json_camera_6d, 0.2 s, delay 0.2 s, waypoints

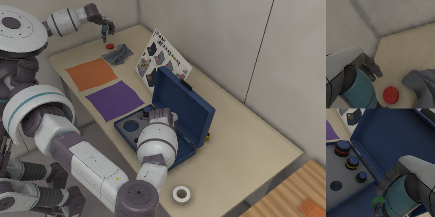R 19 118 1492, -2 70 71, 45 -63 64, 16, tips 22 38 153, 30 73 155, 6 75 155. L -363 -481 2070, -2 69 72, -34 67 -66, 76, tips 21 -10 153, 30 -106 155, 6 -106 154. Base. Camera 1263, 2 -70 -72
{"right": {"position": [0.019, 0.118, 1.492], "rotation": [-0.895, -0.332, 0.298, 0.445, -0.630, 0.637], "gripper": 0.016, "thumb": [0.022, 0.038, 0.153], "index": [0.030, 0.073, 0.155], "middle": [0.006, 0.075, 0.155]}, "left": {"position": [-0.363, -0.481, 2.070], "rotation": [0.939, 0.262, -0.223, -0.343, 0.671, -0.657], "gripper": 0.076, "thumb": [0.021, -0.010, 0.153], "index": [0.030, -0.106, 0.155], "middle": [0.006, -0.106, 0.154]}, "base": [0.000, 0.000, 0.000]}

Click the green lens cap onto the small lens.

{"right": {"position": [0.004, 0.097, 1.524], "rotation": [-0.885, -0.349, 0.309, 0.466, -0.624, 0.628], "gripper": 0.001, "thumb": [0.023, 0.054, 0.148], "index": [0.030, 0.065, 0.152], "middle": [0.006, 0.070, 0.153]}, "left": {"position": [-0.363, -0.481, 2.069], "rotation": [0.936, 0.267, -0.230, -0.352, 0.672, -0.651], "gripper": 0.077, "thumb": [0.022, -0.010, 0.153], "index": [0.030, -0.107, 0.155], "middle": [0.006, -0.107, 0.154]}, "base": [0.000, 0.000, 0.000]}
